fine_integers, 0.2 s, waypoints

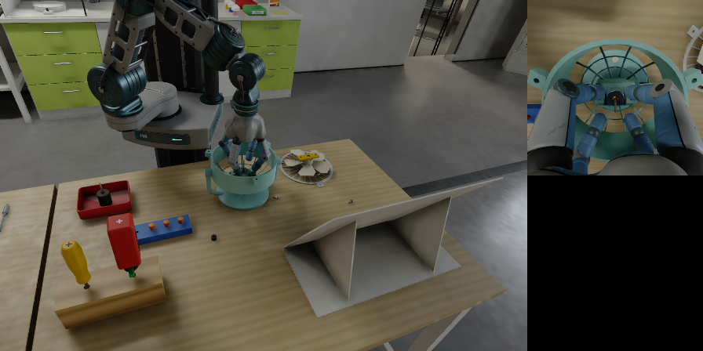R 314 328 117, 0 0 -100, 34 94 0, 49, tips 0 -33 157, 33 0 157, 0 34 157, -34 0 158. Base. Camera 1036 395 654, -78 -1 -62, -7 99 8
31394,32790,11669,-5416,-30921,-58,4883,0,-3343,15696,3309,0,15736,0,3440,15740,-3403,0,15769,0,0,0

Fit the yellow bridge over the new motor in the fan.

30505,33881,15683,-5404,-30920,-12,4826,0,-3347,15692,3324,0,15678,0,3428,15769,-3389,0,15778,7,15,-2
